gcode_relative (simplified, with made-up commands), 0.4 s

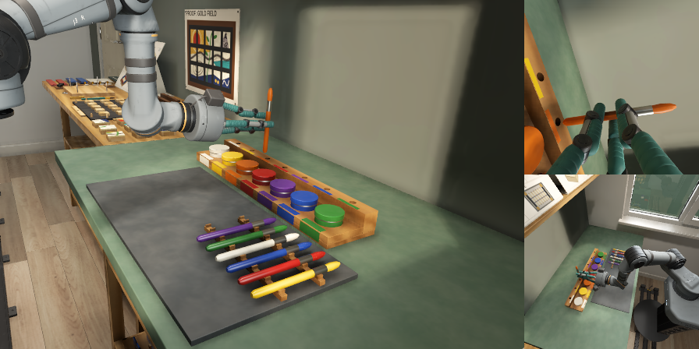R 737 57 942, 99 0 -13, 12 48 87, 19. Base. Camera 183 -732 1158, 54 77 -34, 83 -56 5

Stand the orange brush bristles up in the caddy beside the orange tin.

G91 G1 X5.5 Y0.8 Z-0.8 A0.0 B-1.5 C-0.3 S0.0
